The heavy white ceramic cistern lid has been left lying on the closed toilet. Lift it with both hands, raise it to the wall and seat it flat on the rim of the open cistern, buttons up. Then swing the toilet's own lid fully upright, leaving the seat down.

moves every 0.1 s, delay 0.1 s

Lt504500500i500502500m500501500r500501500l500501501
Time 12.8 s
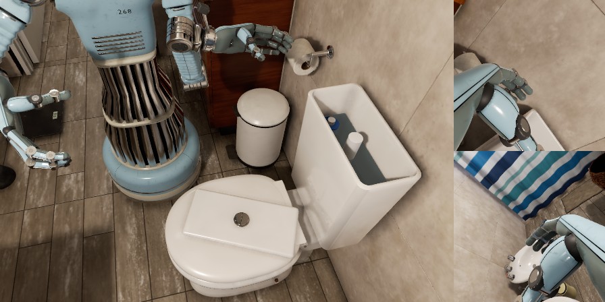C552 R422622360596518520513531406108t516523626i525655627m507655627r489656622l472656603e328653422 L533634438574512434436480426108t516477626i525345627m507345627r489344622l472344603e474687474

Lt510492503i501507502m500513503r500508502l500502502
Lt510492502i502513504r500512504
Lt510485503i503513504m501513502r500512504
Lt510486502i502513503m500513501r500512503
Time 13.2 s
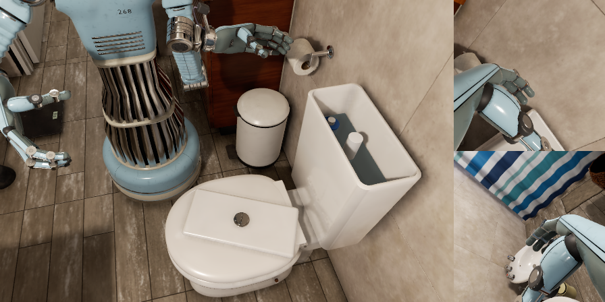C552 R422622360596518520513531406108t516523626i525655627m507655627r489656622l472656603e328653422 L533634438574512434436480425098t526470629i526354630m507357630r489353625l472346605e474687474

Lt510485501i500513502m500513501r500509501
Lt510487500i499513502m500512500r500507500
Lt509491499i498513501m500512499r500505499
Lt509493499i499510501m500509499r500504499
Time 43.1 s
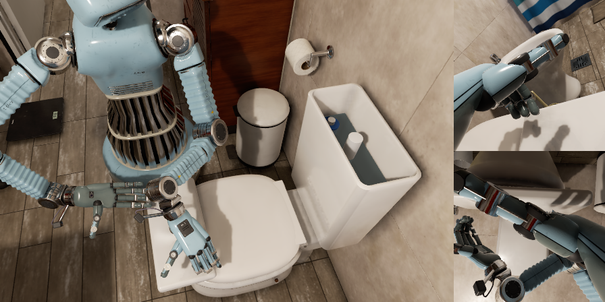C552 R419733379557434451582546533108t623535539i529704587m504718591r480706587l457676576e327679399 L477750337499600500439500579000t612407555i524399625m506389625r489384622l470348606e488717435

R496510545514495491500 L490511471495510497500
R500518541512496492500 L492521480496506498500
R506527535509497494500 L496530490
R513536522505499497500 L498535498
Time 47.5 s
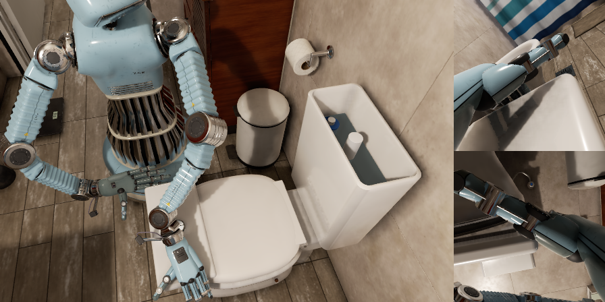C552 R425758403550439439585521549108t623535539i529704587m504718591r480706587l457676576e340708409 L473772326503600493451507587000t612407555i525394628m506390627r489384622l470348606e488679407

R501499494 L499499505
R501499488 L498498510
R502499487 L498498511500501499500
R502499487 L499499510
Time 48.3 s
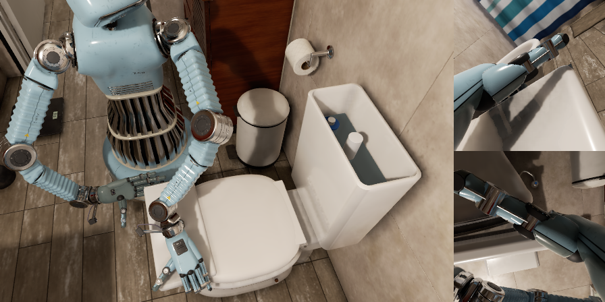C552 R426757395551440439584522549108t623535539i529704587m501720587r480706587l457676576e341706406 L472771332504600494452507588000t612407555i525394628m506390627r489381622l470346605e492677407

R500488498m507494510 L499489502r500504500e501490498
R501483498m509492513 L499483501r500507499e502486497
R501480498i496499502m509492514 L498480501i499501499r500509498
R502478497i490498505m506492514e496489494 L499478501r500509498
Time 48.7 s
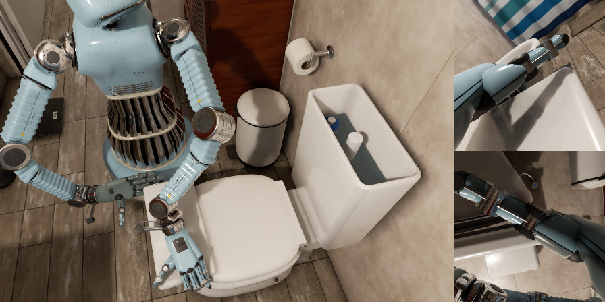C552 R426755395553441439583524550108t623535539i534705584m506722584r480706587l457676576e339702405 L472768333503600495452506588000t612407555i525394628m506390627r489381624l470348606e494674407

R502480496i489496507m503492513 L499481501i499502499
R502484496i489495509m501492514 L499486500i500501499r499507498
R502489496i489495509m500492514 Lr499506498
Ri489494509m500493512 Li501500500r500505498
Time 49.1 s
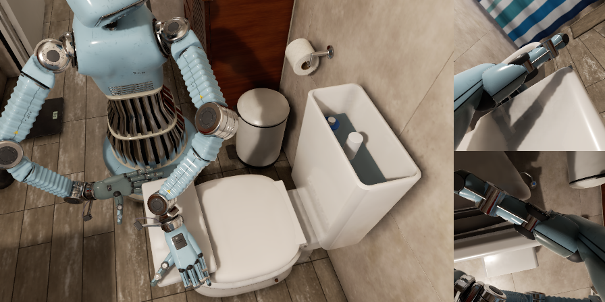C552 R426750395554441440583525550108t623535539i532705586m505721586r480706587l457676576e337698402 L472763333503600495452506588000t612407555i524395627m506390627r489383624l470348606e496670407

Ri490496507m502492513 Lr500504498
Ri490498502m504492513 Li501499501r501503497
Ri491499500m508493512 Lr501502497
Ri492501496m510494511
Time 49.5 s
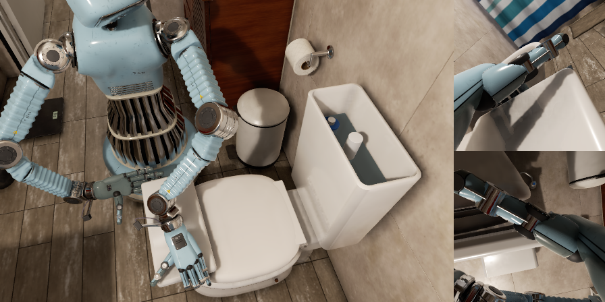C552 R426749395554441441583526550108t623535539i529704588m501719588r480706587l457676576e337697402 L472762333503600495452506588000t612407555i525394628m506390627r488382623l470348606e495670407

Ri492500498m511494510 Li500501500r501504498
Rm511493512 Li499502499r500505498
Ri491497506 Li498502499r499506498
Ri491498505 Li498503498r498507498
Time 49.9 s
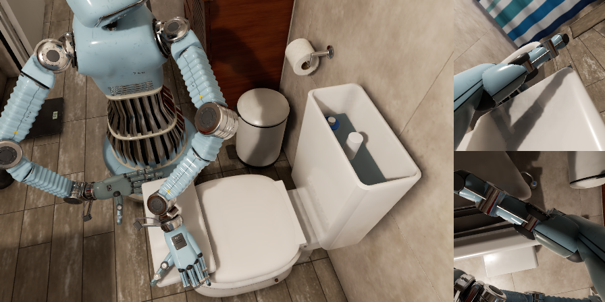C552 R426749395554440441583526550108t623535539i530706582m504722584r480706587l457676576e337697402 L472763333503600495452505588000t612407555i525394628m506390627r490381623l470348606e495670407

Re493508511 Lr498508498
Ri490497505e487511518
Ri490496508e487511519 Li501500500r500507498
Ri490494509e489511519 Li502499501r502507498
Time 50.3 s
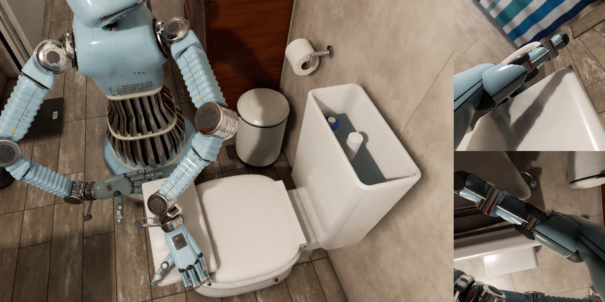C552 R426749395554441441583525550108t623535539i530706583m505722584r480706587l457676576e334699406 L472763333502600495452506588000t612407555i524395626m506390627r487383623l470348606e496670407

Ri490493511m508492513e490511520 L499493501i503498502r503506498
R503488496i490496506m507492513 L499490501i503498503
R504483496i490494509m507492513 L501485501i502498502r502505498
R507476495i490494510m507492513 L503478500i499500500r500504498
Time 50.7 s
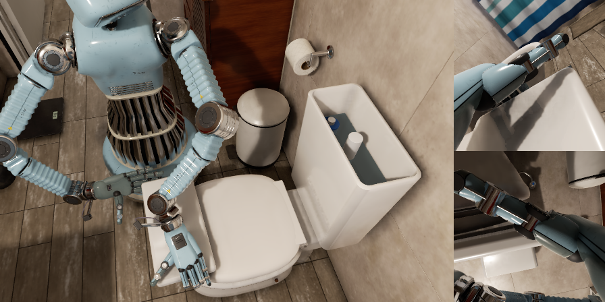C552 R426749395555441441582526551108t623535539i530705586m505720587r480706587l457676576e329701412 L472762333502600495452506588000t612407555i527393628m506390627r490383623l470348606e496669407

R508472495i490493510m507492513e492495502 L504473500i498501499r498504498
R510465495i490493510m507492513 L505467499i498501499r496504498e508476500
R511459495i490494508m507492513 L507462500i499501499e510472502
R514453495501504495500m508492512 L510455499i498502498r497505498e513468505
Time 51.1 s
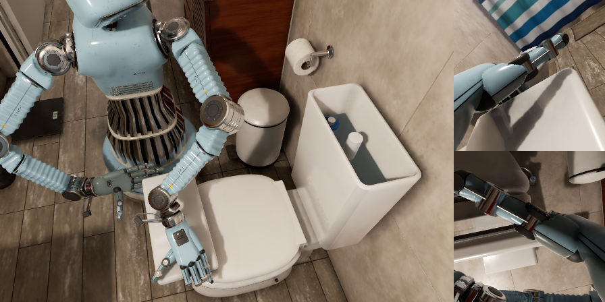C552 R428741395555441441582526550108t623535539i529704587m504719588r480706587l457676576e326697411 L474753332502600495452505588000t612407555i526393629m507389627r489381623l470348606e500662407

R517449496m509492512 L513451500499500499500i498502497r498506498e516466507
R520446496i491496507 L515449500m500501499r500507498e517465510
R522446497501504495500i491497505m510494510 L517449501i500503498r502507498e517465513
R524448498i491497505m510495509 L519449502i501504499r504508498
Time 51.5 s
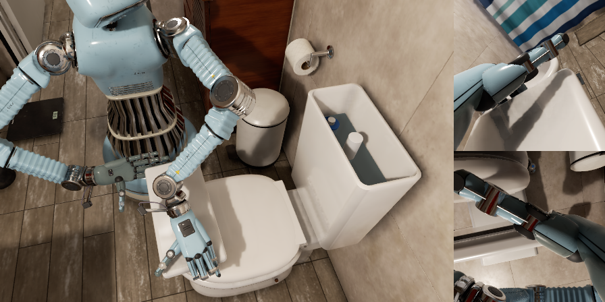C552 R435723394554441440583526550108t623535539i529704587m504719589r480706587l457676576e322688409 L480736332502600495453506588000t612407555i524393627m507390627r486381623l470348606e507649411

R526449499501504495500i491498504m510495508 L522451503i502504500m500500501r503509498
R527450500i491496506m509494511 L524452504i502504502r503509498
R529451501i490494509m509492513 L525453504499500499500i502502503e517473522
R531453501500504495500i490495507 L526454504i500500503r499507498e516475523
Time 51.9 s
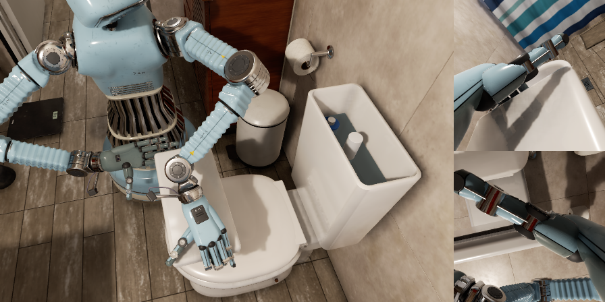C552 R445704395554441439583525549108t623535539i529706584m505721585r480706587l457676576e322685407 L490717332502600495453506588000t612407555i526396627m507390627r491383623l470348606e516637419

R532454501i490493510m508492513 L529455505i498497501r497506498e516478524
R532457501501504495500i490493511m508492513e523534501 L530459506i498496499r497506498e515481525
R531458502i491494510e529527494 L530460506i498495497r497505498
R531458502m509492513e536507478 L530460507499499498500i498495497r497506498
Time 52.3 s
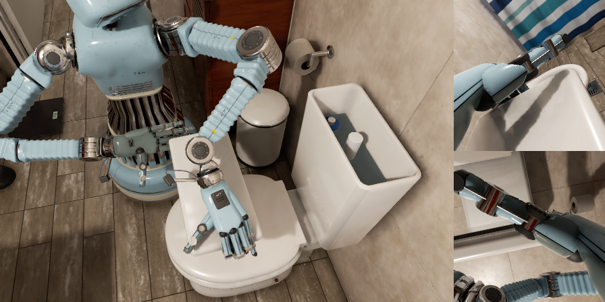C552 R459688397553441439584525549108t623535539i529705585m504721586r480706587l457676576e329693405 L503701334502600495454505589000t612407555i525394629m507390628r489382623l470348606e523628430

R533458502i491494510m509492513e543486464 L531458506i499497497r498505498
R534459502m510492513e548476460 L532457506i500501498m500500499
R534460502i491493510e550474465 L532457506498500498500i502506499m500499499r502506498
R534460502501505497500i491495507m510491513e552475471 L532458507i502508501r504507498
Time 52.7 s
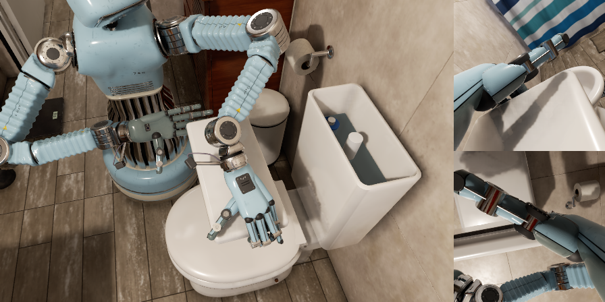C552 R474673400553440439584524549108t623535539i529704587m504719588r480706587l457676576e345688392 L517686336502600495454505589001t612407555i524389626m507390628r486381623l470348606e528623440

R535459502i491497504e553476477 L533458507i502506503
R537462503i491497505m510491513e554478483 L534460508i501506503r503507498
R539464504m510493511 L536462509i499506502m500501500r501506498
R540467506m510494510 L539465511i498505500r499506498
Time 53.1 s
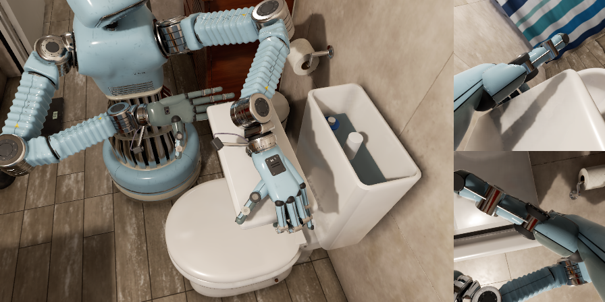C552 R489659403553441439584524549108t623535539i529704587m504719589r480706587l457676576e366675381 L532673338502600495455505589000t612407555i527394629m507389627r491382623l470348606e531621449

R541471507i491497504m509495509 L540469512i497502498m500502501r497505498
R543475508i491497503 L542474513499500499500i498497498r497505498
R544478509i491498503m509493511e554490508 L544477514i498495497m500501500r497504498
R544482511i491496506m508492513 L545481516498499498500i499495497m500499499r497504498
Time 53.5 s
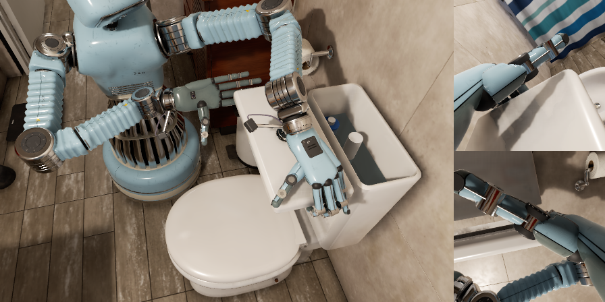C552 R508650407552441439584524548108t623535539i530705585m505721587r480706587l457676576e389668380 L550663343502600496456504589000t612407555i524396628m507391628r489383623l470348606e534622455

R544486512i490495508 L544484517i501495497r498504498
R544490513501504497500i490494509m507492513 L544489518i503498499m500499500r501505498
R543493513i490495508m507492513 L545492518i503502501r503506498e503503507
R541495512i490496507m507492513 L543493518i502506503r504507498e502502504
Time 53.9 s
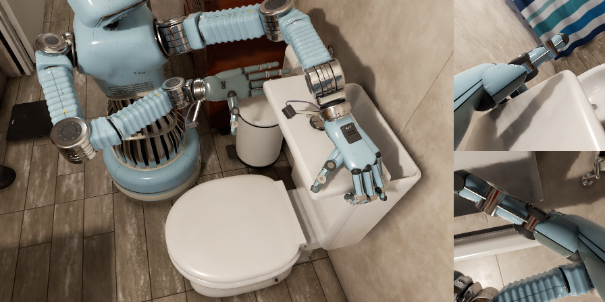C552 R528647414552440439585525547108t623535539i530705585m505720587r480706587l457676576e409665386 L570661349502600496456504590001t612407555i525390625m507390627r486381623l470348606e536624459

R537495511i491497505m507492513 L539492517r503508498
R532495509 L535492515i500505503r503508498
R528494507i490496506m506492513e527503523 L530492513i498506501r501508498
R523493505e523502521 L525492511i497505499r499507498
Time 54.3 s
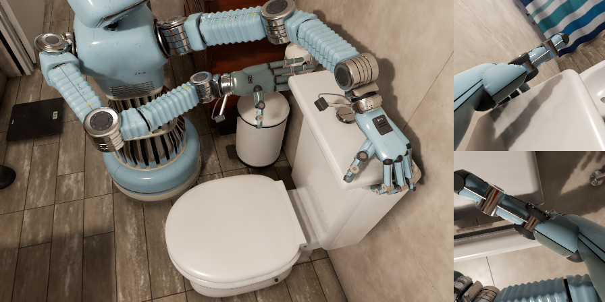C552 R546649421552440439585525547108t623535539i529705585m505720588r480706587l457676576e425666396 L588662356501600496456504590000t612407555i527395629m507389627r491383623l470348606e537627459

R519492503m506492513e519503519 L521492510i497502498r497506498
R515492501i491497506m506492513 L516491508i498496498r497504498
R510492499m507492513 L512491507i499495497r497503498
R505492498e508510511 L507491506i500495497r497503498
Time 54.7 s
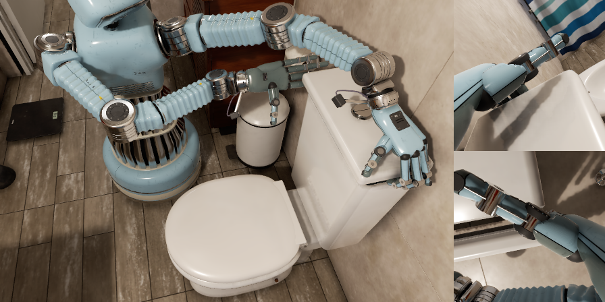C552 R555649425552440439584525547108t623535539i529705586m504720588r480706587l457676576e432665403 L597663359502600496456505590000t612407555i524396628m507390627r489383623l470348606e537629455

Ri491497504m507492513e505510508 L503490503i502495498r498503498
Ri492500499m507492513 Li503498500r500504498
Ri492502495 Li503502501r503505498
Ri492501496 Li502506503r504507498
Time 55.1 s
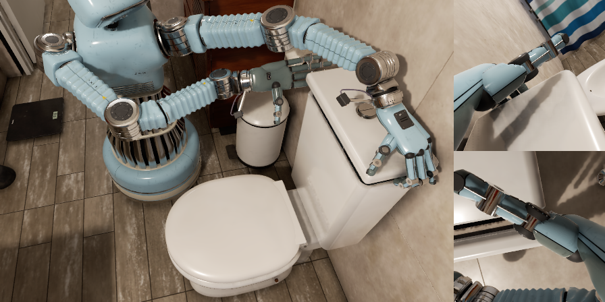C552 R557650425552440439584525547108t623535539i529705586m505720588r480706587l457676576e434667405 L599663360502600496456505590001t612407555i525390626m507390627r486381623l470348606e537629454

Ri492500499m506492513 Li500506503r503508498
Ri493497505m504492513 Li498503501r502508498
Ri494494510m503492513 Li497502499
Ri495495510m501492513 Li498500498r499507498
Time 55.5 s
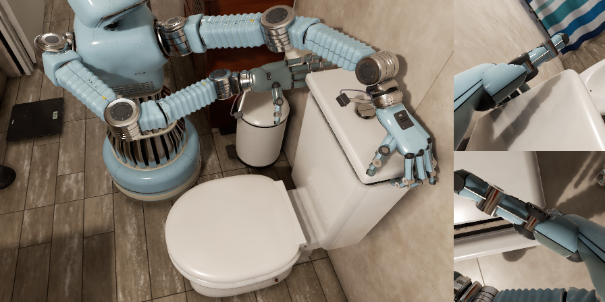C552 R557650425552440439584525547108t623535539i528707581m506720587r480706587l457676576e434667405 L599663360502600496456505589000t612407555i526395629m507390627r491383623l470348606e537629454

Ri496495508m500492513 Li498498497r497506498
Ri497496507m500492513 Li499497497r497505498
Ri498495509m500492513 Li499497498r497504498
Ri499497506 Li501498500r497503498
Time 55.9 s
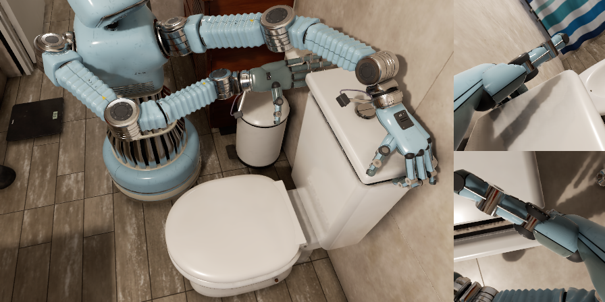C552 R557650426552441439584525548108t623535539i528706584m504719589r480706587l457676576e433667405 L599663360502600496456505589000t612407555i523393626m507390627r488383623l470348606e537629454

Ri499497506m502492513 Li503501502r498503498
Ri499496507 Li502505503r501504498
Ri498496508m503492512 Li502506503r503505498
Ri497495509m504492512 Li500506502r504506498
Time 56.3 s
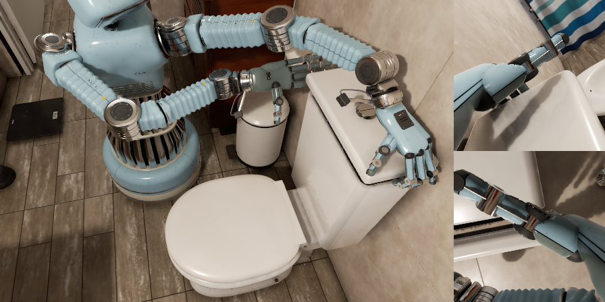C552 R557650426552440439584525548108t623535539i530706584m504718591r480706587l457676576e433667405 L599663360502600496456505589000t612407555i526392628m507389627r486381623l470348606e537629454

R499493494i495494510 L501492502i499505500r503508498
R500495494i494495507e504502506 L502494502i498503498r503509498
R501496493i492496505e504502506 L503495502i498497498r501509498
R500496493i491496506m503494510e504505506 L503495503i498494497r499509498
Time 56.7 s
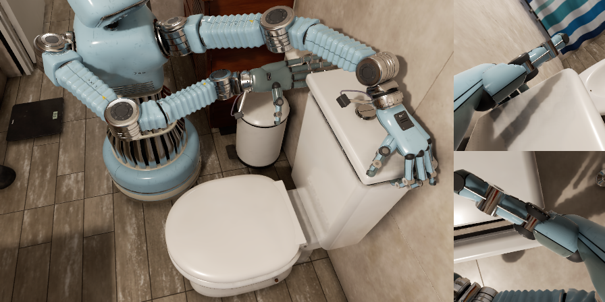C552 R558651426553441439584525548108t623535539i531704587m505717592r480706587l457676576e434666405 L599664360502600496456505590000t612407555i525398629m507390627r491382623l470348606e536630454

R499496493i490495507m503494509e504507506 L502495503r497508498
R499496494i490496507m504495509e504506506 L501495503i499495497r497507498
R499497494i491497506m506494509e503505505 L500495503i501498499r497506498
R498497494i493498505m508495509e503505505 L500496503i502502500r497505498
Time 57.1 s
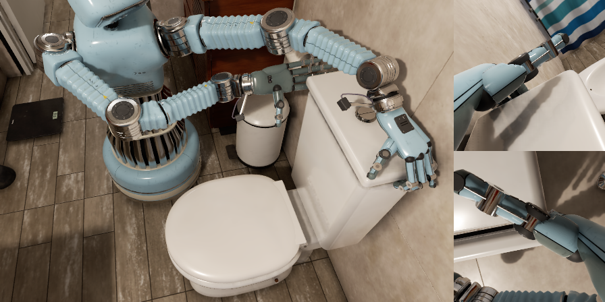C552 R558653425553441439584525548108t623535539i528705585m502718592r480706587l457676576e434667406 L600666360502600496456505590001t612407555i523391626m507390627r489383623l470348606e537631453

R498498494i495496507m510494508e503506505 L501496503i502506502r498504498
R498499494i497495507m511495507e502507505 L501496502i502506503r500503498
R499499493i500499502m511497504 L500498502i500504502r503503497
R499498493i501499502m511497505 Li499504501m500501500r503502497
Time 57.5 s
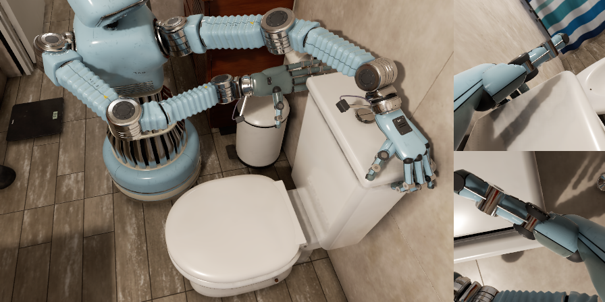C552 R558654426552441439584524548108t623535539i527705586m503717592r480706587l457676576e434668406 L600667360502600495456505589000t612407555i526394628m507389627r486383623l470348606e537631454

Ri502498503m510497504 Li497505499m500503500r503502497
R499498501499500500500i504500499 L498496501500500500500i497505498m499504500r503503497
Rm507496506 Lm499505500
Ri501499501m504497505 Li499503497r500505499
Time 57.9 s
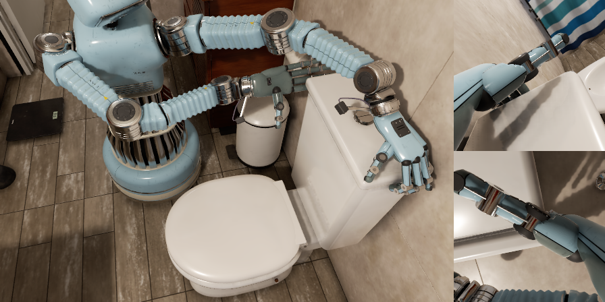C552 R558655426553441439583523550108t623535539i531705585m507717592r480706587l457676576e434669406 L600669359501600495456505590000t612407555i524394628m506389628r490382622l470348606e537632454

Ri494496506m498496506 L500494503m500504499r497503501
R498495497i490494510m494496508 Li502501498m501503498r497502503
R498495497i489495509m491496508 L500494503m501502497r497502503
R498496499i490497506m491496507 L500496502498499499500i503501500m501500497r497502503
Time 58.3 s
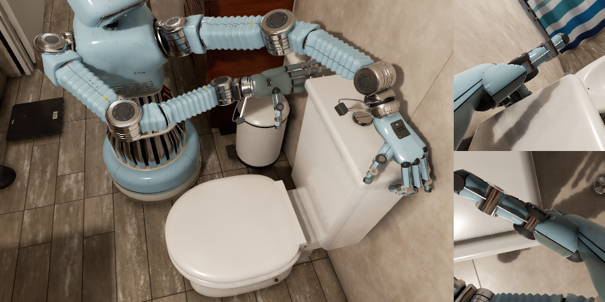C552 R558656426554441440583525550108t623535539i531705584m506718591r480706587l457676576e434669406 L599669359501600496456504590000t612407555i524395627m506391628r489384622l470348606e537632453

R498498502501501498500i491498505m495497504e502500503 L501500498497499498500m500499497r498501502
R498500507501499498500m502503494e502500502 L503501495496500498500i501500502m500498499r499500500
R497500511501497498500i494496507m509503494e502500501 L504501492495500497500i499499501m499498501r502499498
R487500510502496498500i496497505m509503493e493505493 L503494492493500496500m499499502
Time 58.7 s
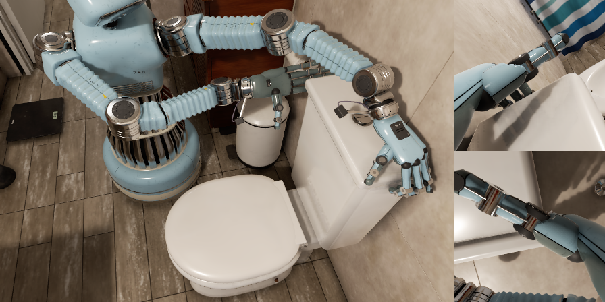C552 R558657427554440440583525550108t623535539i527705586m498716595r480706587l457676576e434667406 L600670358503600492456508589000t612407555i527395627m507390625r486385625l470348606e537633453

R467498502502496498500i500501498m504500499 L501479495491500495500m500501502
R451499492501496499500i504502496m500500501 L499468498490500495500i499500500m500501501
R448501488500496499500i505501497m498500502 L498466498490500495500
R451505483499497500500 L498468499491500495500
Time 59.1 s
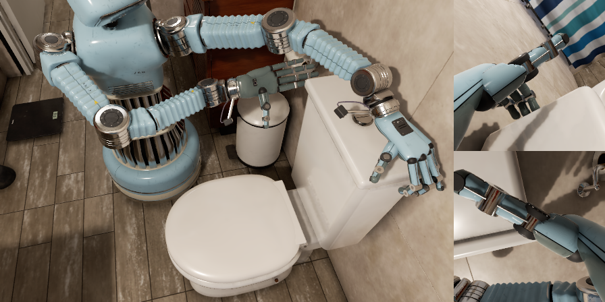C552 R546657428557441443580524555108t623535539i526705587m506718590r480706587l457676576e425668397 L602663355510598480457522588000t612407555i525394628m507389627r488384623l470348606e538632457

R457511475496500502500m499499501 L495468499492500495500
R464515466493503503500e458496479 L492468500492500496500
R469519461491504504500 L490468501492500496500
R472520460491504505500 L488469501493500497500
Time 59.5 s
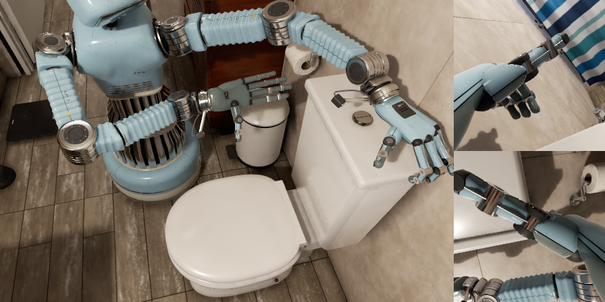C552 R527661418560440447578530555108t623535539i529704587m504718592r480706587l457676576e406669385 L600649353517593468459536584000t612407555i525394628m506389627r488384623l470348606e539630462

R471522460491504505500 L485471500494500497500
R469522462491504505500 L482474499495500498500
R466523467491505505500e461500494 L478477498
R462525474491505505500e461500496 L474479498
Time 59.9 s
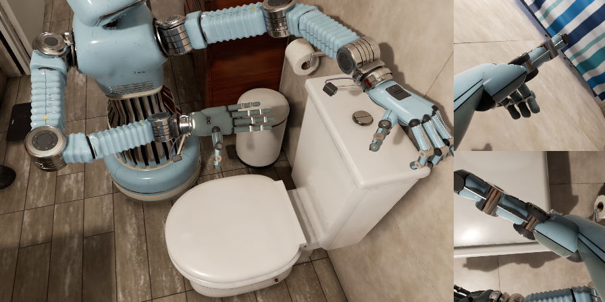C552 R515670401562437453578543546108t623535539i529704587m504718592r480706587l457676576e388668380 L594637353521589460461545580000t612407555i525394628m506389627r488384623l470348606e539628468

R459525482491504504500e460501499 L472481498
R456526490492504504500e460502501 L474484498
R455526497492504505500 L478486498
R454526501491504505500 L482489499
